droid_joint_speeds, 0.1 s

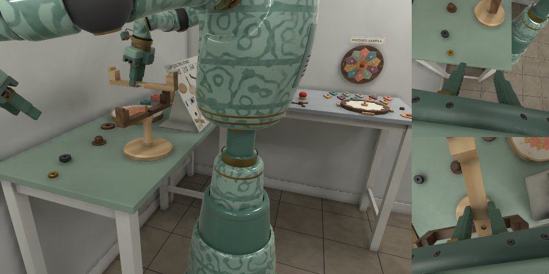R joints 76 7 -91 104 99 -116 -40, 376 35 230, 25 -3 -97, -8 -100 1, 27. L joints 37 77 -42 72 159 -112 109, 364 478 251, -5 -67 -74, -100 9 -1, 50. Torso joints 487. Base. Camera -172 889 434, 29 -88 -38, -94 -33 2

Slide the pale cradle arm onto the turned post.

[-0.18, -0.42, -0.24, -0.22, -0.27, 0.05, 0.27, 1.00, 0.00, 0.00, 0.00, 0.00, 0.00, 0.00, 0.00, 0.54, 0.000, 0.000, 0.000, 0.00]
